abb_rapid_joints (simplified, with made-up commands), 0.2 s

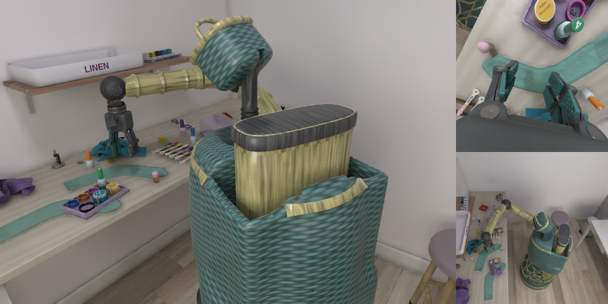R joints 111 7 93 99 112 92 -44, 559 235 110, 0 0 -100, 67 74 0, 60. Torso joints 378. Base. Camera -613 392 597, 81 -40 -42, -46 -89 -4
MoveAbsJ [111.1,6.7,92.8,99.5,111.7,91.6,-44.0], v10, fine, tool0;
g_MoveTo 59.6;
Set_torso [377.5];
Set_base [0.0,0.0,0.0];

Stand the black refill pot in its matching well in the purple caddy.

MoveAbsJ [109.9,9.9,91.5,98.3,109.8,92.2,-50.1], v300, fine, tool0;
